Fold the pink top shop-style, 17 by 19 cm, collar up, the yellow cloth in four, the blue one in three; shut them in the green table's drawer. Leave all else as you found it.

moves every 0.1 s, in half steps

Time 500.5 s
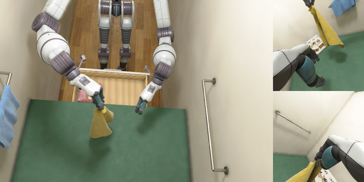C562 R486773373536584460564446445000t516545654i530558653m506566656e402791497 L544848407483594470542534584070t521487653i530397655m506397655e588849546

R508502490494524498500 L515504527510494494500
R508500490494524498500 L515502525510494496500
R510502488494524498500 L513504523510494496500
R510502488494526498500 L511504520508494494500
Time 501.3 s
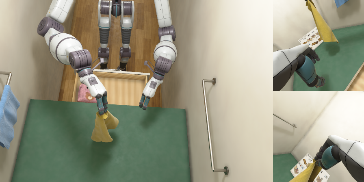C562 R489774367522579443537439430000t516545654i530558653m506566656e408800498 L550849417492598481536520591070t521487653i530397655m506397655e591849549

R508498488494524498500 L506500508
R506500488494524498500
R508504488496524498500
R508504488496524498500
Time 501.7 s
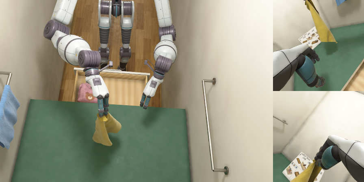C562 R490774364512576436521435427000t516545654i530558653m506566656e416804498 L551850419494598483535518592070t521487653i530397655m506397655e592849549

R508500488496522498500
R506502490496522498500
R506502490496520500500
R508502490496520500500
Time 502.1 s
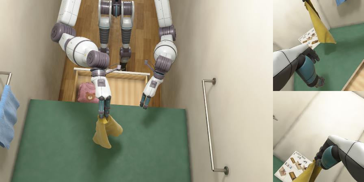C562 R492774361504574433509433426000t516545654i530558653m506566656e425807497 L551850419494598483535518592070t521487653i530397655m506397655e592849549

R506500490496520498500
R508502490496518498500
R506502490496516500500e524496493
R506500492496516500500e514488491
